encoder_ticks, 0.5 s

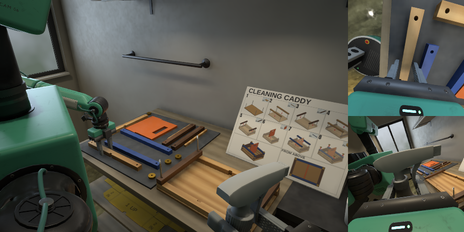R joints 73 106 -78 127 2 76 -87, 310 -320 313, -12 99 -1, 98 12 -17, 51. L joints 75 106 -97 139 -104 73 -33, 281 456 23, 0 0 -100, 93 38 0, 39. Torso joints 564. Base. Camera 126 -512 585, 42 81 -41, 87 -48 -5
2876,3256,1165,3490,2075,2910,1062,51,2900,3258,943,3631,863,2877,1669,39,564,0,0,2048

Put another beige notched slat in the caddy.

2876,3255,1166,3490,2075,2910,1064,46,2900,3255,942,3631,862,2877,1672,0,564,0,0,2048
